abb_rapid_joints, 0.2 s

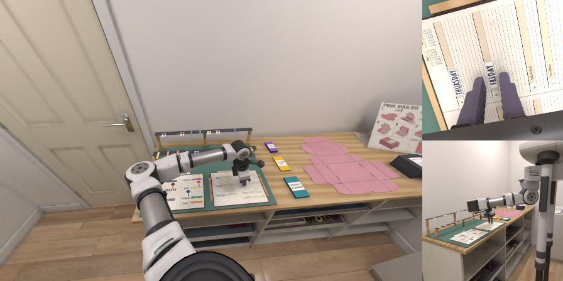R joints -38 82 94 113 96 78 14, 667 -197 877, -1 -21 -98, -100 -1 1, 19. Torso joints 680. Base. Camera 256 -6 1483, 78 -5 -63, -7 -100 0
MoveAbsJ [-37.6,81.7,94.3,112.6,95.8,77.6,14.1], vmax, fine, tool0;
g_MoveTo 18.7;
Set_torso [680.0];
Set_base [0.0,0.0,0.0];

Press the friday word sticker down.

MoveAbsJ [-32.1,83.5,95.2,110.9,94.6,81.4,9.7], vmax, fine, tool0;
Set_base [0.0,0.1,0.0];
